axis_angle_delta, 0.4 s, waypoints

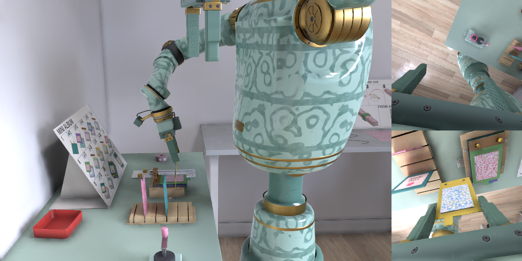R 286 -200 948, -27 6 -96, -20 -98 0, 79. L 333 318 1292, 0 0 -100, 0 -100 0, 110. Base. Camera 495 935 1321, -23 -94 -25, -97 24 -1

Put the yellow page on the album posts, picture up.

right position: -4.1 -4.6 -0.8; rotation: -0.20 -0.98 -0.01 28.2; gripper: 7.4
left position: 0.0 0.1 0.0
